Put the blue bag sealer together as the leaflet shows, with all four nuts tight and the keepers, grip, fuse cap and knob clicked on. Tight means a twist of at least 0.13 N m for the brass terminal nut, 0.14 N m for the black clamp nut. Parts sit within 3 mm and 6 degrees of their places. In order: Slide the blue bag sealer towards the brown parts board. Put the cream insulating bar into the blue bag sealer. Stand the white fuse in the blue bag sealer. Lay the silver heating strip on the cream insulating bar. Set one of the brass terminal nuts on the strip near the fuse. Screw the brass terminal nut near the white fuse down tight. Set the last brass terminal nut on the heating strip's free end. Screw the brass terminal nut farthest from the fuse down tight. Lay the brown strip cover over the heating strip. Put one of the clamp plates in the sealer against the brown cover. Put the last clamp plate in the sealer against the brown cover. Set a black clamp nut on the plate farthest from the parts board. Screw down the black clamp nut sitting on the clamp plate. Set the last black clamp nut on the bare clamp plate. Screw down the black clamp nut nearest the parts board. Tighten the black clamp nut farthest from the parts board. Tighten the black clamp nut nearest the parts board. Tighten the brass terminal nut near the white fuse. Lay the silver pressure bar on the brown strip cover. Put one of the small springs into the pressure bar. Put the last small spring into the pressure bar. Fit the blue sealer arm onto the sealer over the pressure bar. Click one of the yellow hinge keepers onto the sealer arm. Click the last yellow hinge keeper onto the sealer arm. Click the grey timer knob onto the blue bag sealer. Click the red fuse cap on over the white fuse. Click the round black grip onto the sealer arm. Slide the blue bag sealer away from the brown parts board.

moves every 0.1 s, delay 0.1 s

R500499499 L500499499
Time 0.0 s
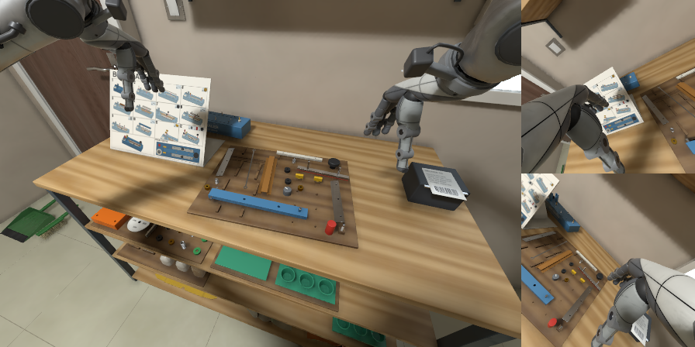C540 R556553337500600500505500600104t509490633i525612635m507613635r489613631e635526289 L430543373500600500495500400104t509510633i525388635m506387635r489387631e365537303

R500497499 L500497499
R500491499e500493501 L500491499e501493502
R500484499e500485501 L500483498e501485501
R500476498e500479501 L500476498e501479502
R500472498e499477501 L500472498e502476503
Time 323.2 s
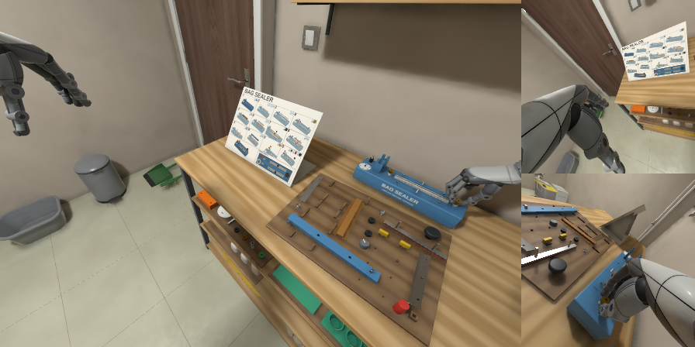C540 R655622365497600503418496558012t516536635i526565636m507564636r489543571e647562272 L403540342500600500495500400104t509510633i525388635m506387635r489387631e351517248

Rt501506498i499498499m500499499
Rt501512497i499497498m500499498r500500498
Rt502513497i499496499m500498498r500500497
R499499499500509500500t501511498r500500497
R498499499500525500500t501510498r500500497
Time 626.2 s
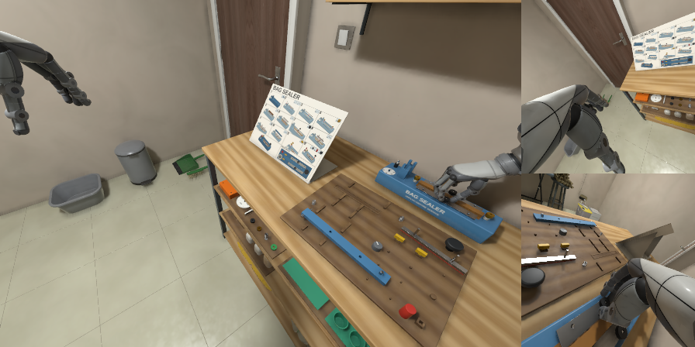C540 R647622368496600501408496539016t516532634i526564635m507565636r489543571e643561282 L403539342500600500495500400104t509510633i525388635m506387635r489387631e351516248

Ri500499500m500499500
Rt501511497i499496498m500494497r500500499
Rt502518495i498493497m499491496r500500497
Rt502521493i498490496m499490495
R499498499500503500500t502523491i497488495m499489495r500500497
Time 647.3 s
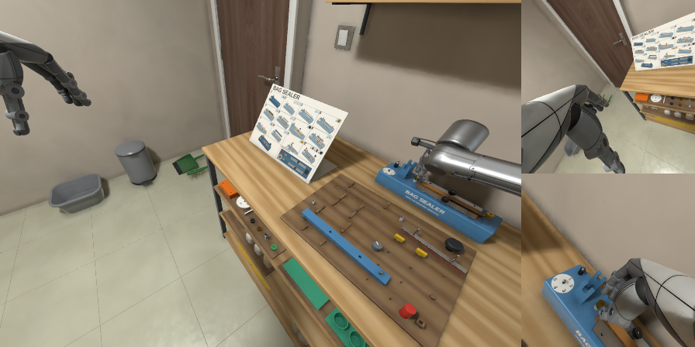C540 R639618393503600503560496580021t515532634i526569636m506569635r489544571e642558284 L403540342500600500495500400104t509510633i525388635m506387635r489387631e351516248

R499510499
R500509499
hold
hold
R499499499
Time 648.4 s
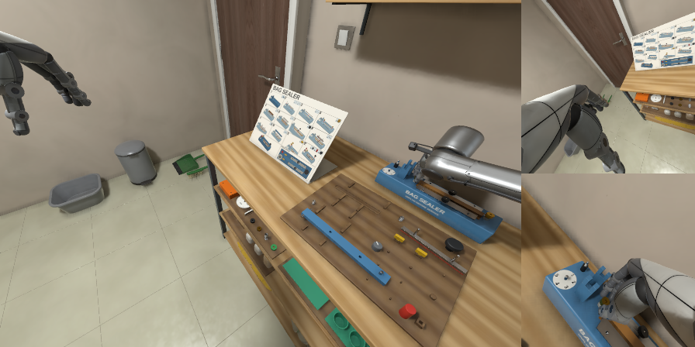C540 R639622394503600503560496580014t516534635i526564636m506565635r489544571e641560284 L403539342500600500495500400104t509510633i525388635m506387635r489387631e351516248

Rt500500499i500498499m500495500
Rm500495500
Ri499500499
Rt502515496i498491498m500495497r500500499
Rt503524492i497486496m500491494r500500497
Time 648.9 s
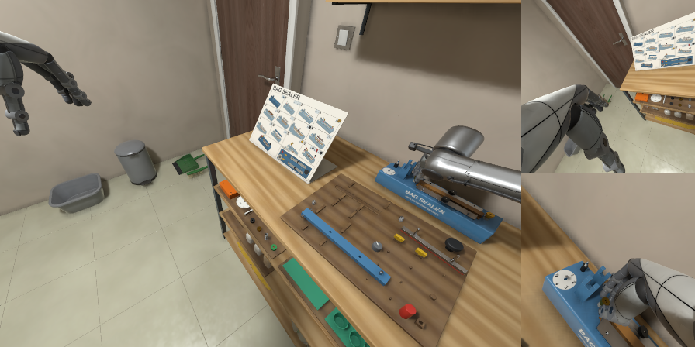C540 R639622394503600503560496580010t516534634i526562636m506559636r489544571e641560284 L403539342500600500495500400104t509510633i525388635m506387635r489387631e351516248

R499499499500502501500t503528490i497485494m499489493
R500499499500508501500t503527490r500500497
R499498499500514500500t503526490r500500497
R499498499500519499500t503529488i496485494m500488493r500500497
R500499499500523500500t503532486i495483493m500485492r500500497e488506520
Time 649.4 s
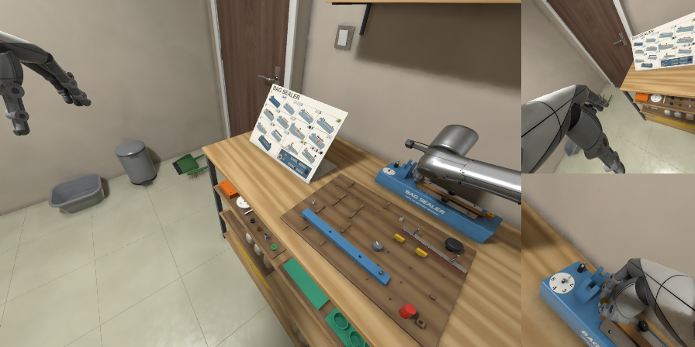C540 R639622393502600503570497571007t516537634i527560635m506560635r489544566e640561286 L403539342500600500495500400104t509510633i525388635m506387635r489387631e351516248

R500499500500525500500t504536483i495482492m499482490r500501497
R500499500500526500500t504536484r500501497
R498499500500526500500t504537483r500501497
R498499501500525500500t504537483
R498500500500523500500t505537483m494480489r500501498e482504524
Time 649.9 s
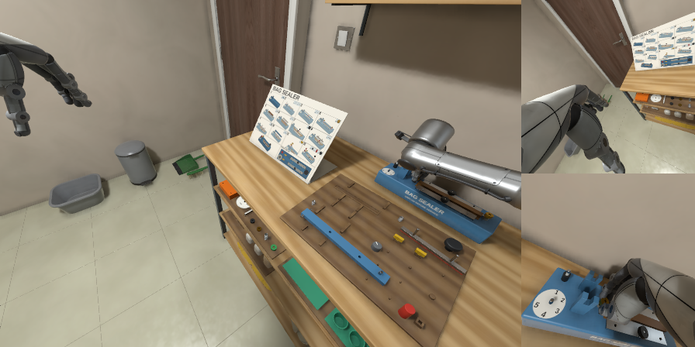C540 R639622394503600502594496534009t516535635i526559636m511562636r489545562e634565295 L403540342500600500495500400104t509510633i525388635m506387635r489387631e351516248

R499499499500520500500t505537483i496484493m494478488
R499499498499513500500t505536483i497485494r499501499
Rt504535484i497488495m496478488
Rt503530485i500501500
Rt503530486i501506503
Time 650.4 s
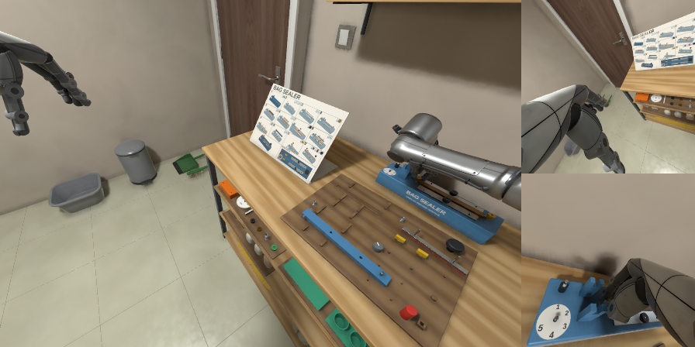C541 R638622394503600502599497513000t517542633i523546630m507566637r489546560e629566301 L404540341500600500495500400104t509510633i525388635m506387635r489387631e352516246

Rt502526488i501507503m498477487
Rt500518493i502510505m498480490
Rt499510496i503513505m498483492
Rt498505498m498485493
R503500494498502499500t498503499i501504501m499488495
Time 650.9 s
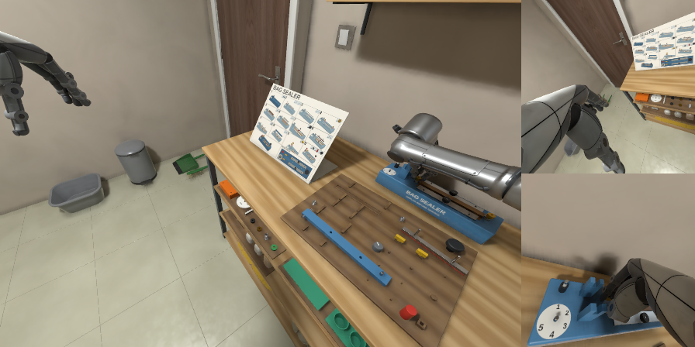C541 R638622394503600503599497514004t517541633i525557635m507566637r488546560e629566301 L404540341500600500495500400104t509510633i525388635m506387635r489387631e351515246

Rt499502500i499496499m499490496
Rt499501500i499497499r501500501
Rt500501499m499494497
Rt500501499i500502500m499498499r500500501
Rt500501500i501502501m499500500r499500499
Rt500500501i501503501m500501500
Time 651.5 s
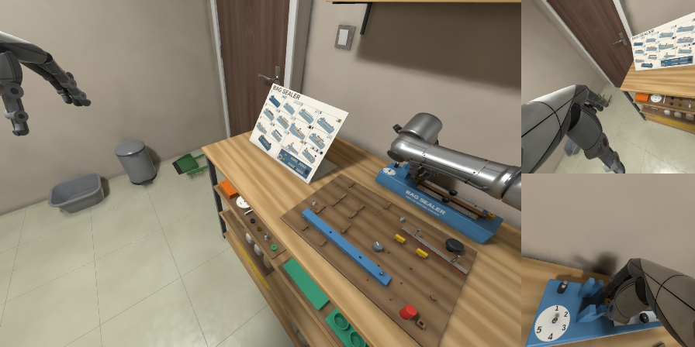C541 R638622394503600502599497513007t516538634i525558635m508565637r489546561e629566301 L404540341500600500495500400104t509510633i525388635m506387635r489387631e351515246

Rt500499500m500501500
Ri500502500m499502500
Rt500497499i500504500m499503500
Rt499493499i500508499m498506499r500499503
Rt499492500i500508500r501499505
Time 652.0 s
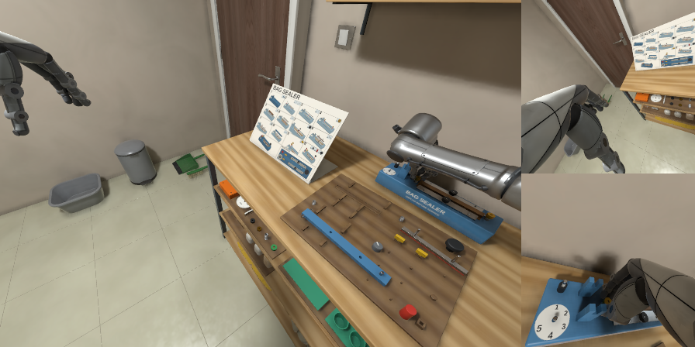C541 R638622394503600502599497513012t516536634i526563636m509567636r488546560e629566301 L404540341500600500495500400104t509510633i525388635m506387635r489387631e351515246

Rt499493500m497505499r501499507
Rt499495500r500499506
Rm497504500r500499505
Rt500498501r500499504
Rt500500501m497503501
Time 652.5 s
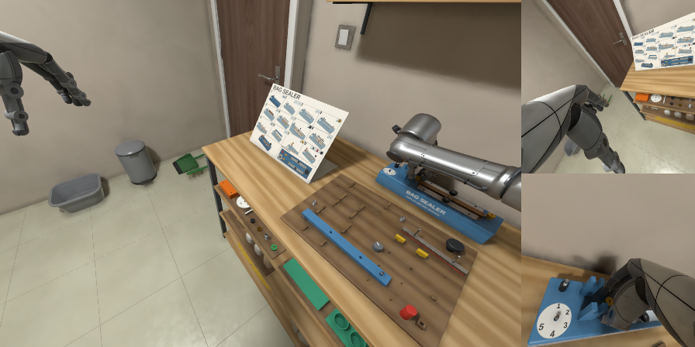C541 R638622394503600502599497513025t515528634i526569636m508570634r489544569e629566301 L404540341500600500495500400104t509510633i525388635m506387635r489387631e352515246

Rt500501501m497503501
Rt500502501
Rt500503500m497503501
hold
Rt501504499m497502500
R505498493t500502499i500502500m496504500
R504491492
R503484487498501499500
R494483473499496499500m500501500
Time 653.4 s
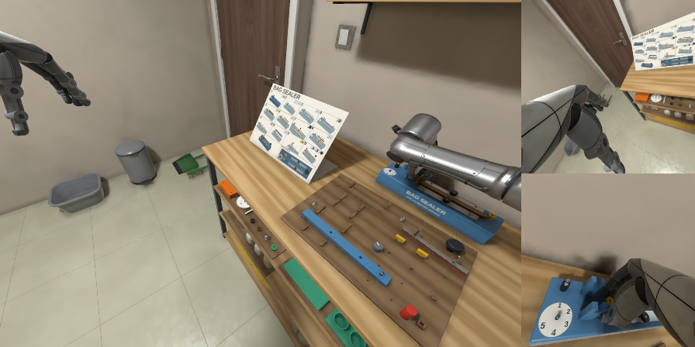C541 R638621393504600501599496513027t515529634i526571636m505573635r489544571e629565300 L404540341500600500495500400104t509510633i525388635m506387635r489387631e352515246

R486491458499491499500t500501500m503498500
R482496449499488500500m503497500e529488459
R480498445498487500500e527486456
R480501443498487500500e523484458
R480504443498487500500
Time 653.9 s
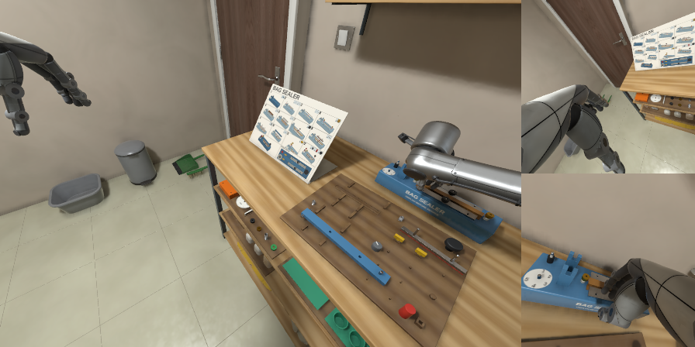C540 R631616373505600502596494528025t515530634i526571636m507571635r489544571e642559284 L403540342500600500495500400104t509510633i525388635m506387635r489387631e351516247

R480508444498487501500
R480513445498487501500
R482520450499488501500
R485525458499490501500
R490526472499493501500
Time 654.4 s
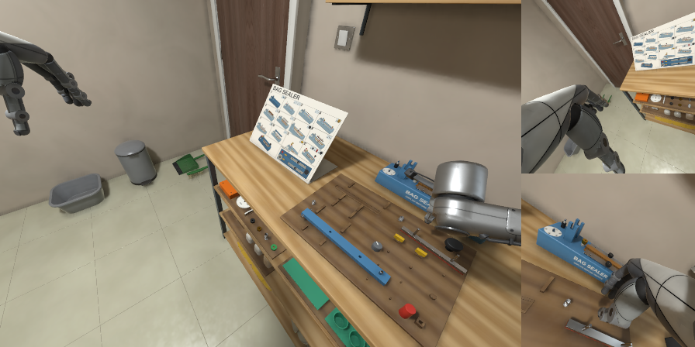C540 R622622346506600502587494549025t515530634i526571636m507571635r489544571e650553263 L403540342500600500495500400104t509510633i525388635m506387635r489387631e351516248

R495522486
R498513495499499500500
hold
hold
hold
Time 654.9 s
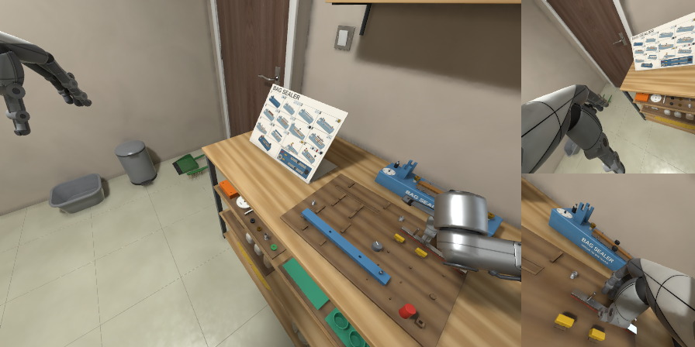C540 R619631338506600501583494555025t515530634i526571636m507571635r489544571e651556259 L403540342500600500495500400104t509510633i525388635m506387635r489387631e351516248

R498502501500499501500
R496506504500498502500
R497510503
R499511501500499501500
R499511500e499504504
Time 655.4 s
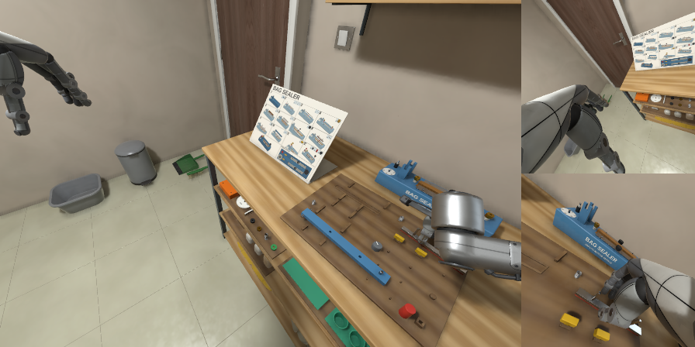C540 R618633340504600501583496556025t515530634i526571636m507571635r489544571e651557260 L403540342500600500495500400104t509510633i525388635m506387635r489387631e351516248

R499510499
hold
R500501499
hold
hold
R501501500
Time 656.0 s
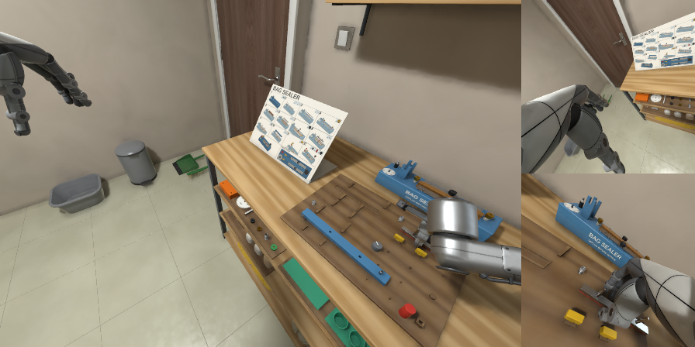C540 R618637340504600501582497557024t515531634i526571636m507571635r489544571e651559261 L403540342500600500495500400104t509510633i525388635m506387635r489387631e351516248

hold
R501501500
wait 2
Rt500503500i500495500m500496500
Rt501504500i500494500m500495500
Rt501505500i500493500m500495500
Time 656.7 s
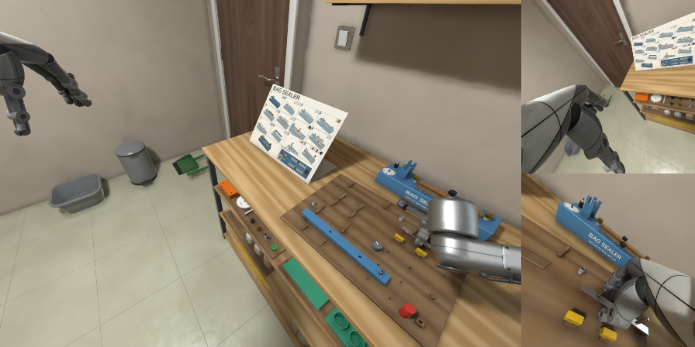C540 R618637340503600501582497557024t515530634i526570636m507570635r489544571e651559261 L403540342500600500495500400104t509510633i525388635m506387635r489387631e351516248

Rt501505500i500493500m500495500
Rt501506500i500493500m500495500
Rt501506500i499498499m500495500
Rt501507499m500495499
Rt501504499m500494500
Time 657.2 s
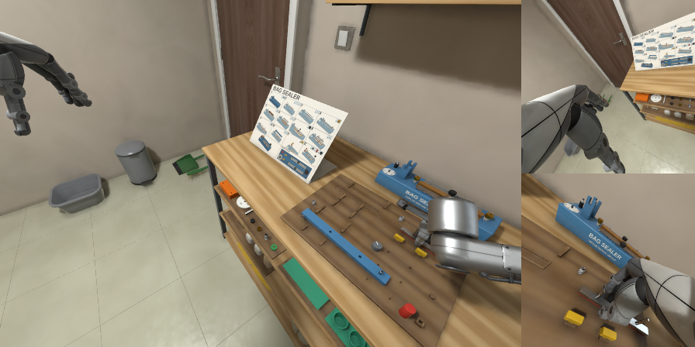C540 R618637340503600501582497557012t515532635i526561636m507561636r489544571e651559261 L403540342500600500495500400104t509510633i525388635m506387635r489387631e351516249

Rt501508498i500496499m500498499
Rt502517495i499492498m499495496r500500498
Rt503524492i498490497m499491495r500500497
Rt503525491i498490496m499490495r500500497
R501499499t502524492r500500497
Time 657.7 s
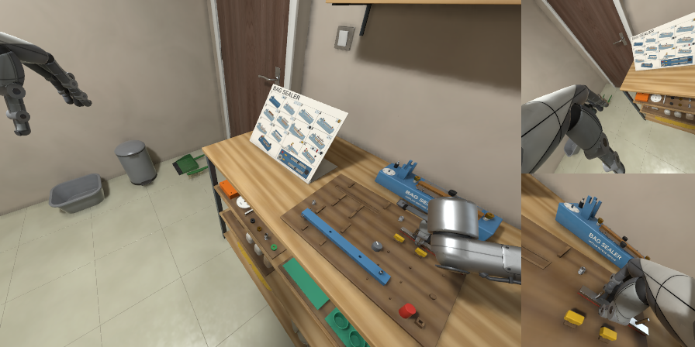C540 R618637340503600501582497557009t516535634i525559635m506560635r489544569e651559261 L403540342500600500495500400104t509510633i525388635m506387635r489387631e351516248

R501495499t502524492r500500497
R501489499t502523492r500500497
R500482499t502523492i498489496r500501497
R499482499t502523492r500501497
R499485499t502523492r500501497
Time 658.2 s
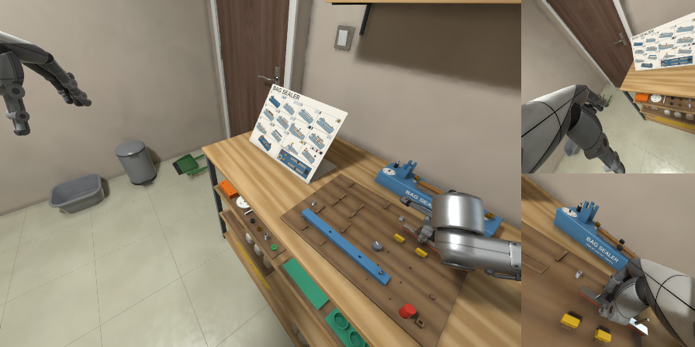C540 R618632340503600501582496557008t516535634i526559635m506560635r489544564e651556260 L403540342500600500495500400104t509510633i525388635m506387635r489387631e351516248

R500491499t502523492
R501495500t502523492r500501498
R500498500t502523492
Rt502523492r500501499
Rt502523492
R503497502t502523492
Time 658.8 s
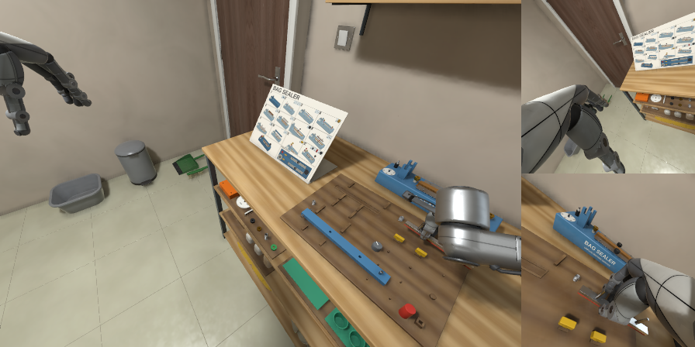C540 R618629340504600501582496557008t516535634i526559635m506560635r489546560e651554260 L403540342500600500495500400104t509510633i525388635m506387635r489387631e351516248

R507492508t502523492
R515487517t502523492
R523483526t502523492i497489495
R530481534t502523492
R533479539500500499500t502523492
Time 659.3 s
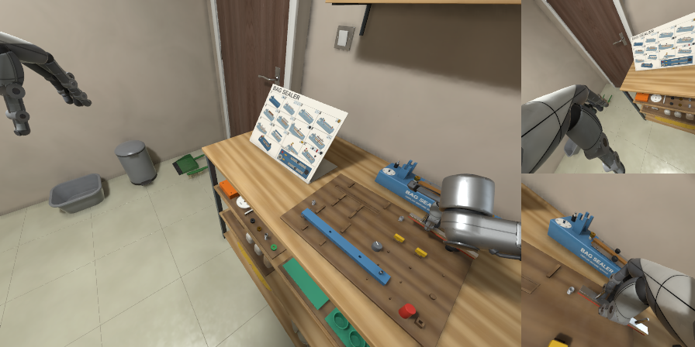C540 R624625347503600501582497557008t516535634i526559635m506560635r489546560e651552261 L403540342500600500495500400104t509510633i525388635m506387635r489387631e351516248

R535481541t502523492
R535482542t502523492e493503521
R535486541501501499500t502523492e494503523
R533490540t501523492
R527498532t501523492
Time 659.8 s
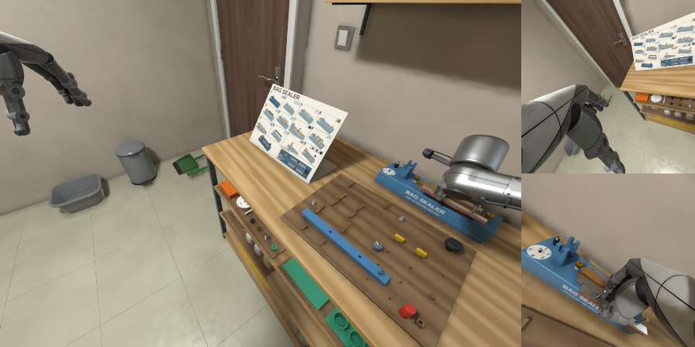C540 R641616368504600500583497556008t516535634i526559635m506560635r489546560e648552270 L403540342500600500495500400104t509510633i525388635m506387635r489387631e351516248

R518505521t501523492i497488496
R510507510t501523492
Rt501523492
Rt501523492
Rt501523492i498488495
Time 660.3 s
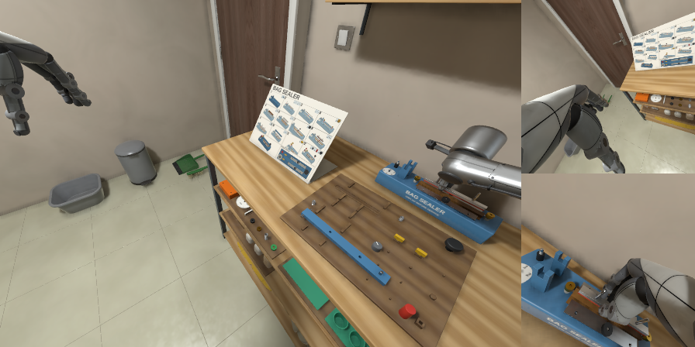C540 R650618379504600500583497556008t516535634i525559636m506560635r489546560e645556276 L403540342500600500495500400104t509510633i525388635m506387635r489387631e351516247

Rt501523492
R499501499501500500500t501522492
R499504499502499500500t501523492
R500506499t501523492
R500507499t501523492
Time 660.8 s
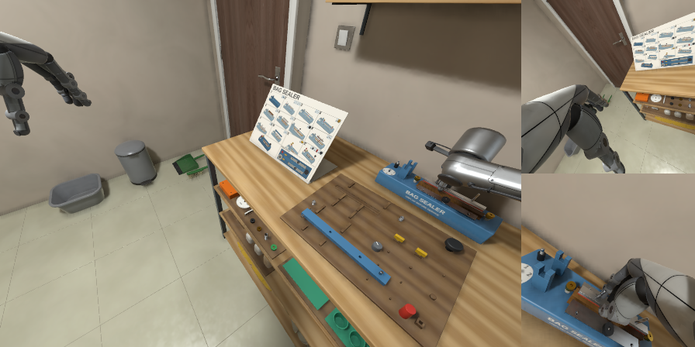C540 R650619379504600502583495556008t516535635i526559635m506560635r489546560e646557276 L403540342500600500495500400104t509510633i525388635m506387635r489387631e351516248

R500505499500500501500t501523492
Rt501523492
Rt501523492i497488495
Rt501523492
Rt501523492
Rt500512497i499494498m500495498
Rt500501500i501500500m500499500
Rt500499500i500501500m500501500
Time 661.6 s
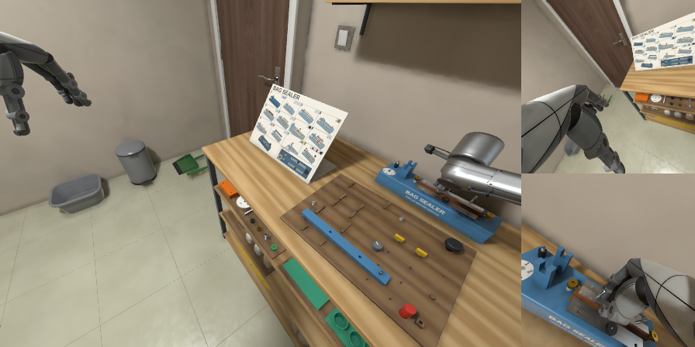C540 R650621379503600502582496557012t516533635i526560636m506561636r489546560e646558276 L403540342500600500495500400104t509510633i525388635m506387635r489387631e351516248

hold
R499500499i499501500m500501500
Rt500500499i500501500m500501500
Rt499496499i500505499m500505499r500500501
R500499499t499494499i500509499m500508499r500498505
Rt500497500r500499506
Rt500501501i500504501r500499506
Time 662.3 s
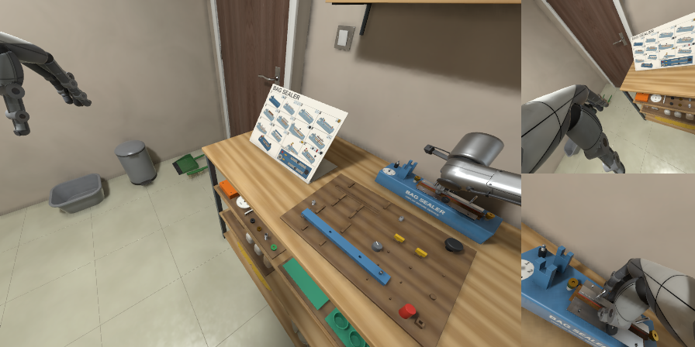C540 R650621379503600502582496557023t515528634i526568635m506568635r489545563e646558276 L403540342500600500495500400104t509510633i525388635m506387635r489387631e351516248

Rt500503501r500499506
hold
Rt500502500r500499503
hold
R500494499
R500485499
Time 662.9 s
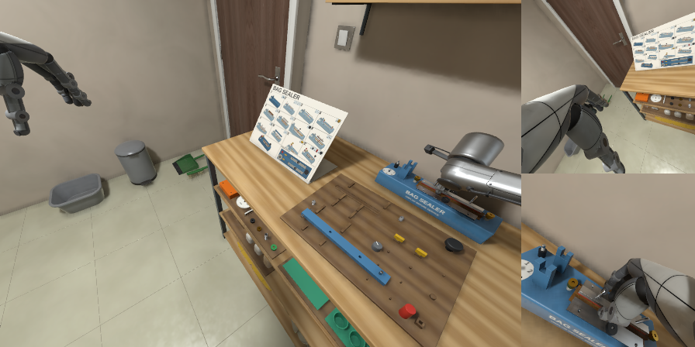C540 R650621379503600502582496557022t515531635i526570636m506570635r489543571e646558276 L403540342500600500495500400104t509510633i525388635m506387635r489387631e351516248

R496473499500497500500
R490462499500494500500
R478464498500485500500
R462477498500474500500
R451492498500466500500e504488488
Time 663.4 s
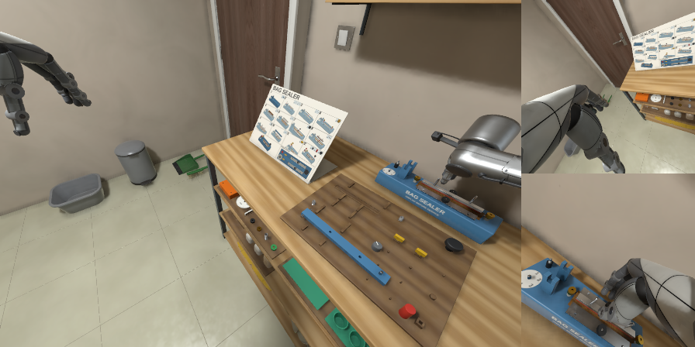C540 R645608379503600503576496565022t515531635i526570636m506570635r489543571e647552273 L403540342500600500495500400104t509510633i525388635m506387635r489387631e351516248

R447501498500463500500
R447505499500462501500
R447507499500462501500
R447508498500462501500
R446509498500462501500
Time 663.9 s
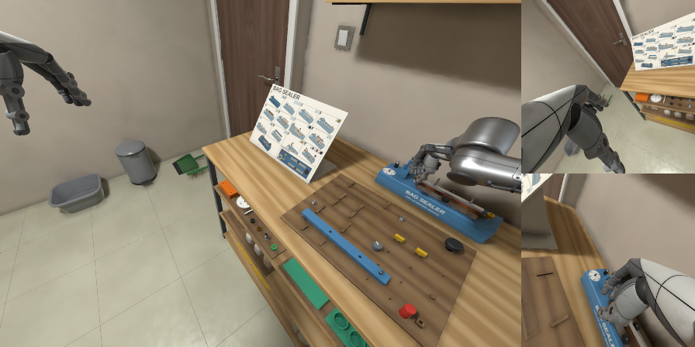C540 R619607379502600504522495598022t515531635i526570636m506570635r489543571e648549269 L403540342500600500495500400104t509510633i525388635m506387635r489387631e351516248

R447510498500462501500
R446511499500463501500
R447511499500463501500
R446512499500462501500
R447512499500462501500
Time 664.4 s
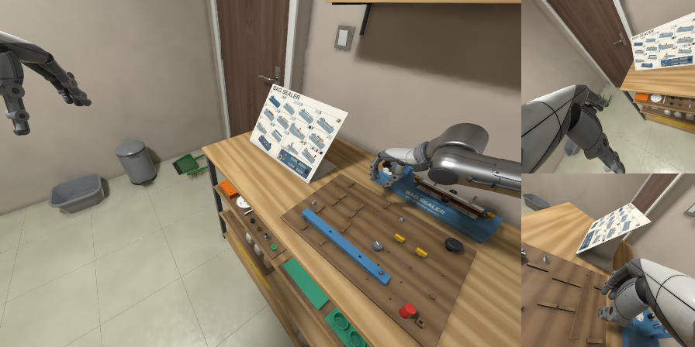C540 R592613378500600504456496590022t515531635i526570636m506570635r489543571e646551276 L403540342500600500495500400104t509510633i525388635m506387635r489387631e351516248

R446513499499463501500
R446514499499463501500e476514541
R446514499499462501500
R448514498500463501500
R449515498500465501500
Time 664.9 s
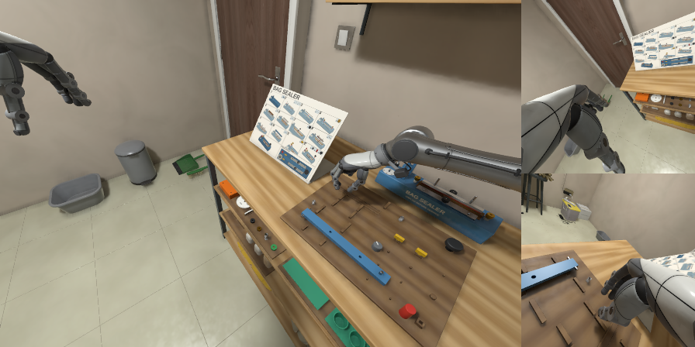C540 R564620377497600502410496543022t515531635i526570636m506570635r489543571e635557294 L404540342500600500495500400104t509510633i525388635m506387635r489387631e351516248

R458514499500471500500
R469512499500479500500
R482508499500487500500
hold
hold
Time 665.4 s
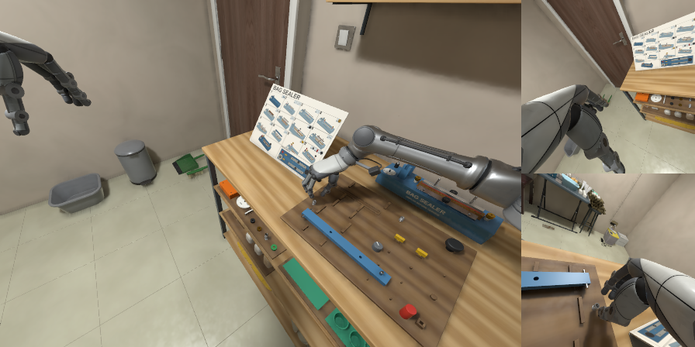C540 R545627377496600500400496498022t515531635i526570636m506570635r489543571e621567309 L404540342500600500495500400104t509510633i525388635m506387635r489387631e352516247

hold
hold
hold
R501500499
R502500499
hold
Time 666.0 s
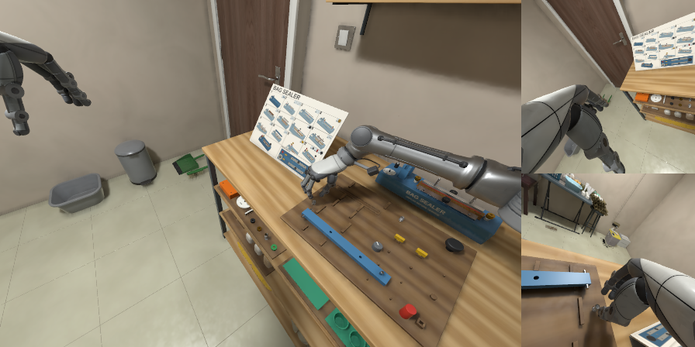C540 R545628377496600500400496497022t515531635i526570636m506570635r489543571e621567309 L404540342500600500495500400104t509510633i525388635m506387635r489387631e351516247

hold
hold
R499503499
R499507499
R499510499499500500500e495503504
R500511499
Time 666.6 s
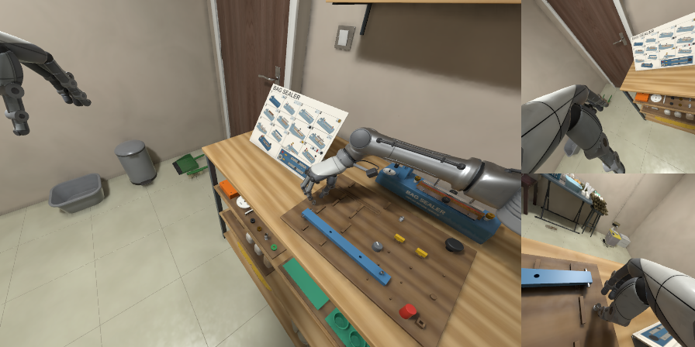C540 R545630377496600500400496497022t515531635i526570636m506570635r489543571e620568309 L404540342500600500495500400104t509510633i525388635m506387635r489387631e351516247

R500511499
R500512498
R500510498
R501509499
hold
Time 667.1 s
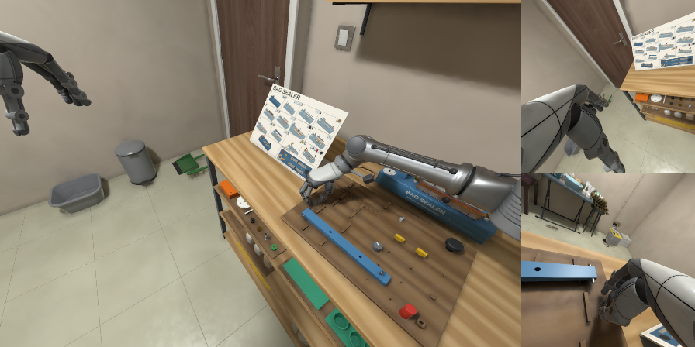C540 R544636376496600499400496497022t515531635i526570636m506570635r489543571e619570310 L404540342500600500495500400104t509510633i525388635m506387635r489387631e351516247

hold
R500499499
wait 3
Rt501505500i500495500m500498501
Rt501507500i500494500m500496501
Ri500493499m500495500
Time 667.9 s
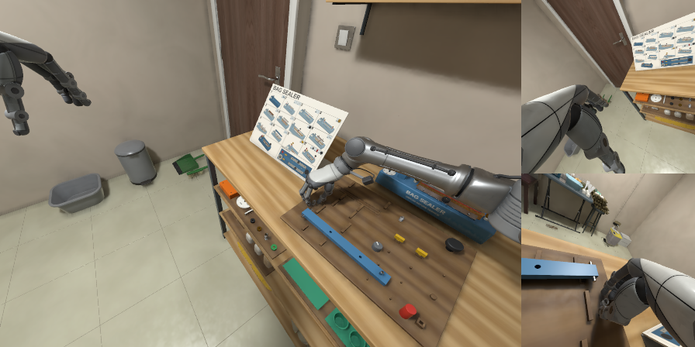C540 R544637377496600499400496497018t516534635i526567636m506569636r489543571e619571310 L404540342500600500495500400104t509510633i525388635m506387635r489387631e351516247

Rt501506500i500493500m500494500
Rt501505500m500494500
Rt501506500i500494500m500495500
Rt500502499i500497499m500499499
Rt501506497i499497498m500498498r500500499
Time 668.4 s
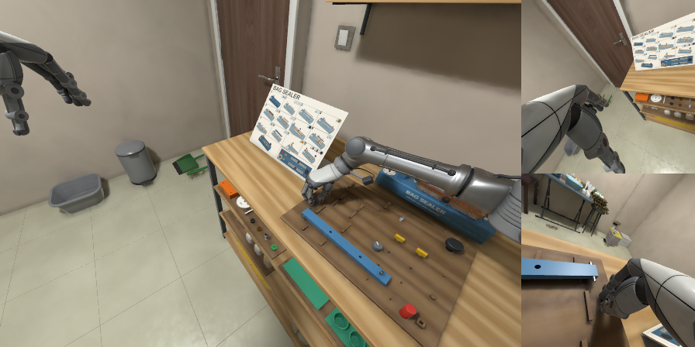C540 R544637377496600499400496497003t517541635i526559636m506562636r489543571e619571310 L404540342500600500495500400104t509510633i525388635m506387635r489387631e351516247

Rt501510496i498496498m500496497r500500497
Rt501510497
R500497499t500508498r500500497
R500493499t500507498m500495499r500500497
R501488499t500507498r500500497
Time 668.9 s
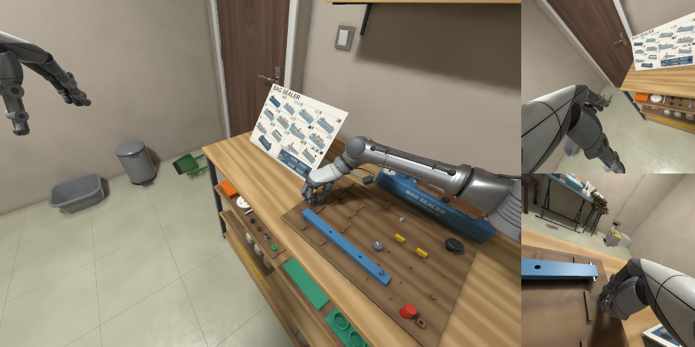C540 R544636377496600499400496497001t517543634i526558635m506562635r489543568e619571310 L404540342500600500495500400104t509510633i525388635m506387635r489387631e351516247

R501484498t500507497m500495498r500501497
R501483499t500507498r500501497
R501486499t500508498r500501497
R500491499t500508498r500501497
R500495499t500508497
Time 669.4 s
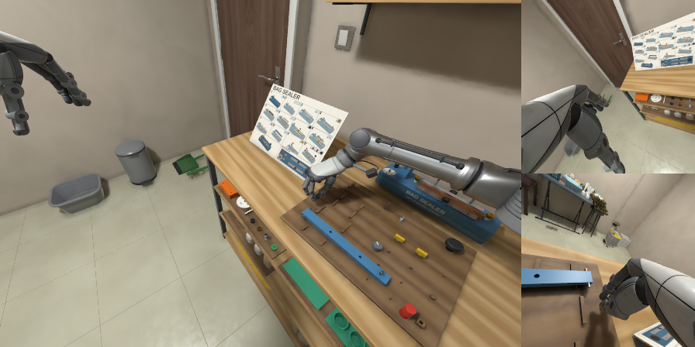C540 R544629377496600499400496497001t517542634i525558635m506562635r489545562e620567310 L404540342500600500495500400104t509510633i525388635m506387635r489387631e351516247

Rt500508497r500501498
Rt500508497r500502499
Rt500507498
R503497499500501500500t500507498
R509492499500503500500t499507498
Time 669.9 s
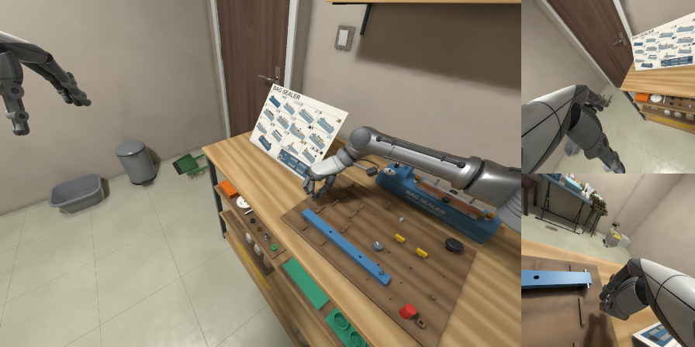C540 R544628377496600499400496497001t517542634i525558635m506562635r489547560e620567310 L404540342500600500495500400104t509510633i525388635m506387635r489387631e351516247

R520487500501507500500t499508497e512489491
R533485500501511500500t499508497e519486484
R543485500500514500500t499508497e522487479
R549485500500515500500t499507498e524488474
R553486501500516500500t499507498e523487473
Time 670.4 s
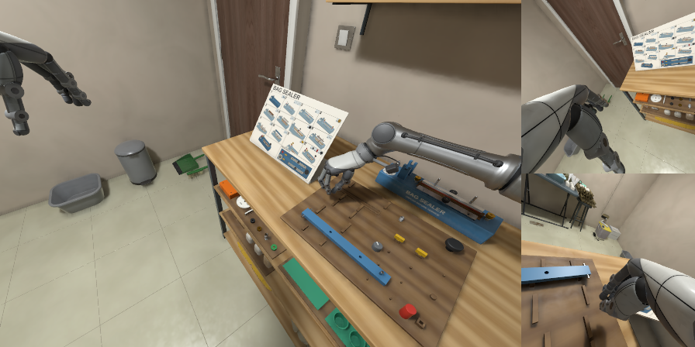C540 R559622377496600500401496515001t517542634i525558635m506562635r489547560e628562303 L404540342500600500495500400104t509510633i525388635m506387635r489387631e351516247

R553487501500517500500t499508498e520488475
R553488501500517500500t499508497e518487475
R553489501500517500500t499508497
R553489501500518500500t499508497
R553490501500518500500t499507498
